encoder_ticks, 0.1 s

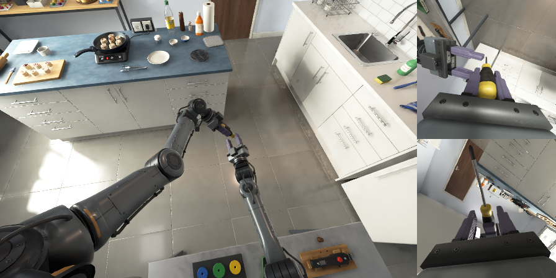R joints 27 -3 -47 51 4 7 -24, 646 119 279, 79 60 -16, -53 51 -68, 46. L joints 49 -6 56 36 -43 -87 -44, 662 161 299, 15 -74 -66, 83 45 -32, 30. Torso joints 746. Base. Camera 218 32 1012, 44 24 -87, 48 -88 0
2355,2012,1512,2626,2096,2125,1769,46,2606,1974,2686,2458,1553,1064,1552,30,746,0,0,2048

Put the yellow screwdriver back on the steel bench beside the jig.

2388,1978,1515,2550,2095,2151,1771,46,2607,1975,2687,2457,1553,1063,1551,0,746,0,0,2048
